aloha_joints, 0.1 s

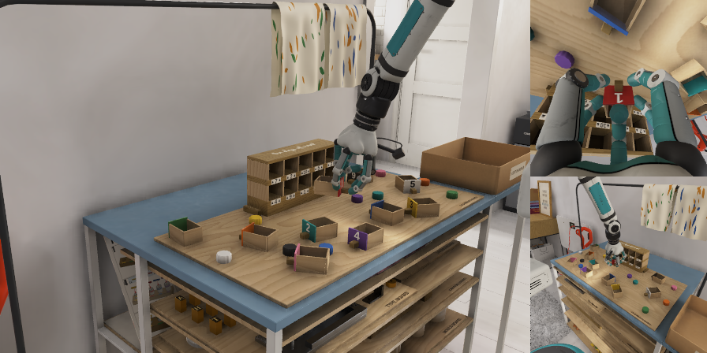R joints 15 33 115 26 19 -88, 588 -105 93, 28 7 -96, 61 75 23, 41, tips 0 -35 147, 33 -11 147, 19 24 148, 13 -17 93, -29 -11 147. Torso joints 655. Base. Camera 83 1043 487, 51 -80 -30, -84 -54 1
[0.262, 0.579, 2.005, 0.446, 0.330, -1.535, 0.26, 0.000, -0.035, 0.147, 0.033, -0.011, 0.147, 0.019, 0.024, 0.148, 0.013, -0.017, 0.093, -0.029, -0.011, 0.147, 0.655, 0.000, 0.000, 0.000]

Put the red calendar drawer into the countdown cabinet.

[0.222, 0.595, 1.992, 0.271, 0.268, -1.121, 0.17, 0.000, -0.034, 0.146, 0.034, -0.011, 0.147, 0.007, 0.013, 0.141, 0.013, -0.017, 0.093, -0.014, -0.003, 0.141, 0.655, 0.000, 0.000, 0.000]
